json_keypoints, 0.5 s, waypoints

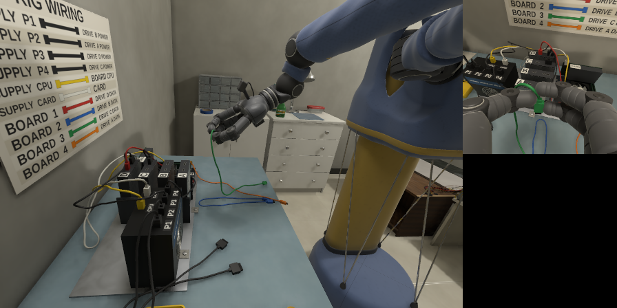R 238 -907 1036, 18 -81 -55, -98 -21 -2, 2, tips 0 -15 158, 15 3 158, -15 14 160. Base. Camera 787 -901 1231, -91 9 -41, 7 100 7
{"arm": {"points": [215.6, -809.5, 1102.0, 248.1, -904.7, 1035.8, 227.0, -909.1, 1035.3], "thumb": [0.0, -15.4, 157.7], "index": [15.2, 3.0, 158.3], "middle": [-15.2, 14.3, 160.4]}, "base": [0.0, 0.0, 0.000]}

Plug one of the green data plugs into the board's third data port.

{"arm": {"points": [265.8, -845.0, 1071.9, 287.5, -957.4, 1034.5, 267.6, -959.3, 1034.1], "thumb": [0.0, -7.3, 153.2], "index": [15.2, -0.9, 155.8], "middle": [-15.2, 5.2, 156.2]}}
